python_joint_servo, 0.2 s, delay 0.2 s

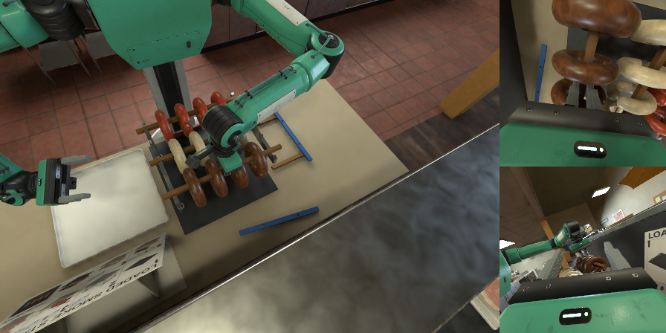R joints 66 84 -100 111 39 60 49, 495 -324 312, 41 83 37, 90 -33 -28, 80. L joints 85 19 -88 94 85 -91 -14, 574 10 220, 0 2 -100, -100 -3 0, 13. Torso joints 681. Base. Camera 885 -121 864, -39 27 -88, 45 89 7
right.servo_j([1.147, 1.461, -1.745, 1.931, 0.683, 1.056, 0.850])
right.gripper.move(0.080)
left.servo_j([1.483, 0.329, -1.536, 1.639, 1.483, -1.596, -0.238])
left.gripper.move(0.013)
torso.move(0.681)
base.move(0.000, 0.000, 0.000)

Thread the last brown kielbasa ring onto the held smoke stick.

right.servo_j([1.145, 1.461, -1.746, 1.931, 0.683, 1.058, 0.848])
left.servo_j([1.477, 0.326, -1.548, 1.634, 1.476, -1.582, -0.239])
left.gripper.move(0.000)
torso.move(0.682)
